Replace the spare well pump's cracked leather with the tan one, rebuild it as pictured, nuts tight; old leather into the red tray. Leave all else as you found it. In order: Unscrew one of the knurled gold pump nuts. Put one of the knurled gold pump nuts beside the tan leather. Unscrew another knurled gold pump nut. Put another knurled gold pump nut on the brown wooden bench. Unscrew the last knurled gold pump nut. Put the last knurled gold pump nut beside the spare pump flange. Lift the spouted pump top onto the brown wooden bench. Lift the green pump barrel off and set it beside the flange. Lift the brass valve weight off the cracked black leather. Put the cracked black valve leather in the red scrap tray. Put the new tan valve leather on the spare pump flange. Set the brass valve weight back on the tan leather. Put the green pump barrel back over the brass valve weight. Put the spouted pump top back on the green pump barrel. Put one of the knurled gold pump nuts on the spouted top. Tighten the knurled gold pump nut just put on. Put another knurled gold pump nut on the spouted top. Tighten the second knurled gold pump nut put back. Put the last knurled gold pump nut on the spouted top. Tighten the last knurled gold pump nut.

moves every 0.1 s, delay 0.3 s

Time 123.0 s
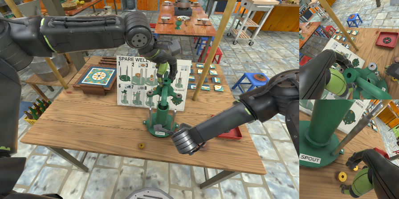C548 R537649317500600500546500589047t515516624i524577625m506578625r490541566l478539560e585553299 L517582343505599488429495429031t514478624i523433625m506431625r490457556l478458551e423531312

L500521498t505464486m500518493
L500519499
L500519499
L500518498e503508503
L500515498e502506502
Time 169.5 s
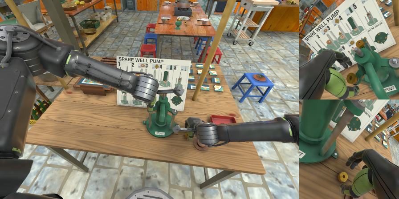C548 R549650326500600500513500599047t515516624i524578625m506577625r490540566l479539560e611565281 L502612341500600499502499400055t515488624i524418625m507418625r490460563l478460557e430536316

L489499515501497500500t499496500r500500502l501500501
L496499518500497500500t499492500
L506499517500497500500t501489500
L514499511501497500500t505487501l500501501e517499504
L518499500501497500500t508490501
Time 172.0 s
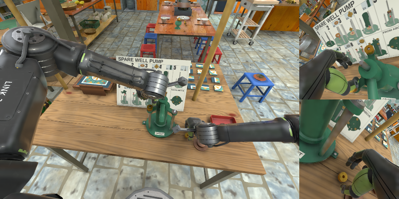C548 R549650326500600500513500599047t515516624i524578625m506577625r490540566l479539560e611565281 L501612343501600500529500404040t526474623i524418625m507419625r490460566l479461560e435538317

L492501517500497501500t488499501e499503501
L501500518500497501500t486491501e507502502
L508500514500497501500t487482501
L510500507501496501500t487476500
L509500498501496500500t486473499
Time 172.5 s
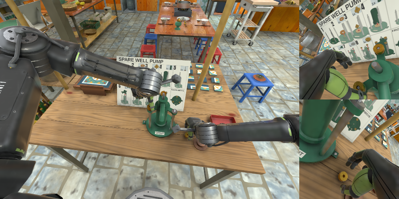C548 R549650327500600501513499599047t515516624i524578625m506577625r490540566l479539560e611565282 L497613348501600499534499406075t523509623i524418625m507419625r490460566l479461560e433538319

L504500488501497500500t487476498
L496500483501498500500t490481498
L488500483501498501500t491487498
L480500488500497501500t489493498
L475500497500497501500t486495498
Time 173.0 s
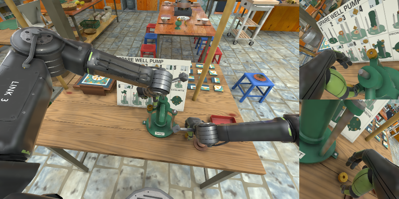C548 R549650326500600500513500599047t515516624i524578625m506577625r490540566l479539560e611565281 L502613344501600500541499409049t517482624i524418625m507419625r490460566l479461560e439538318

L475500508500497501500t487492498
L485499516500498500500
L498500517500498500500t505503502e503498500
L509499513500497500500t508508502e512499502
L514498507500497500500t509508502
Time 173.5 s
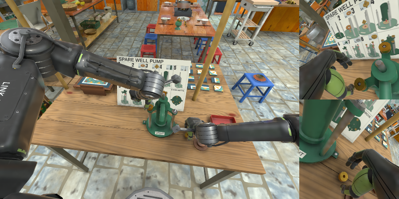C548 R549650326500600500513500599047t515516624i524578625m506577625r490540566l479539560e612565282 L494613345501600500546500411045t505478622i524418625m507419625r490460566l479461560e434539318

L516498498500497500500t507507501
L515500489500497500500t508509501
L510501482500497500500t506513501
L502501478500498500500t502515501
L492501479500498500500t497514500
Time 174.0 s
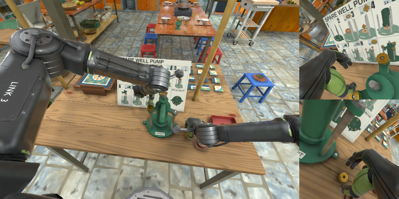C548 R549650326500600500513500599047t515516624i524578625m506577625r490540566l479539560e612565281 L500613348500600500551500414044t516478624i524418625m507419625r490460566l479461560e441539318

L483500486500497500500t495509500
L479500497500497500500t496501500
L481499507500497500500t497496500
L489499515500497500500t498493500e494499499
L498499519500497500500t500491500e502499500
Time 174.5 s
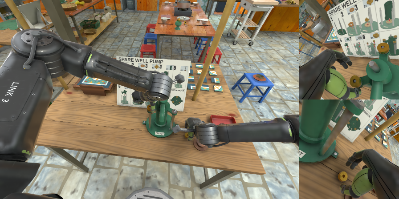C548 R549650326500600501513499599047t515516624i524578625m506577625r490540566l479539560e611565281 L496613341500600500555500416061t517494624i524418625m507419625r490460566l479461560e439539319

L508498516500497500500t504490500
L516498510500496500500t507492500
L521498501501496499500t512495501
L520500490500497500500t510502501
L512500481500497500500t506506501
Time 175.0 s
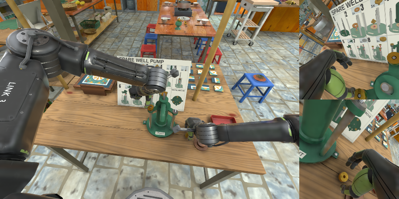C548 R550650326500600500513500599047t515516624i524578625m506577625r490540566l479539560e612565281 L496613349500600500559500420048t509482623i524418625m507419625r490460566l479461560e439539319

L501499477500497500500t502507501
L490499480500497500500t499507501
L485497486500496500500t496505500
L490491491500494500500t495503500e498492498
L500487494500491500500t495499499e507492499
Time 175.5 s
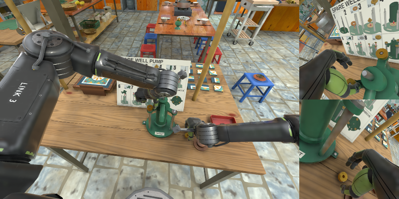C548 R549650326500600500513500599047t515516624i524578625m506577625r490540566l479539560e611565281 L499613341500600500564500423054t522487625i524418625m507419625r490460566l479461560e442540319

L507491495500487500500t496499500
L511496496500483500500t498498500
L511499497500481500500
L509499497500483500500e521500499
L505499498500491500500e514495498
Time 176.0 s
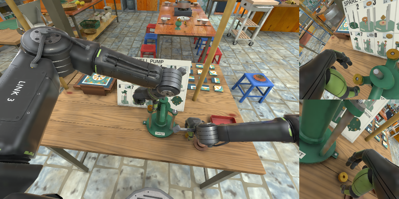C548 R549650326500600500513500599047t515516624i524578625m506577625r490540566l479539560e611565281 L499610338500600500578500438056t515489625i524418625m507419625r490460566l479461560e447539319

L501498498500497499500e505497499
Le500500500
hold
hold
L495506504500508501500
